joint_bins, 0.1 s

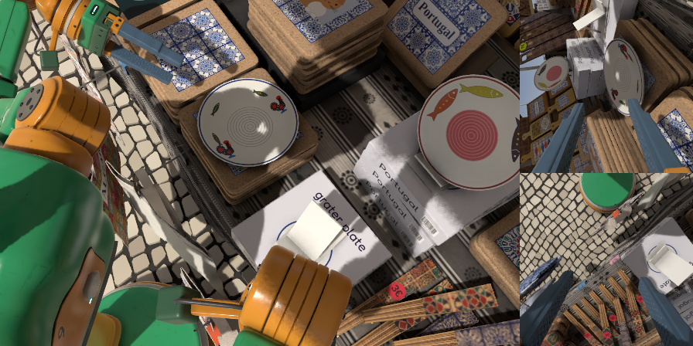R joints 117 0 -84 72 -65 104 -103, 327 26 1072, 0 0 -100, 0 100 0, 80. L joints -50 4 101 97 118 -101 13, 96 395 955, 90 -11 -41, -41 4 -91, 53. Torso joints 785. Camera 310 -27 1600, -6 40 -92, 98 20 2

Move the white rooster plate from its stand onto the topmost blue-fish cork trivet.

128 128 128 128 128 128 128 255 128 129 128 127 129 127 128 255 128
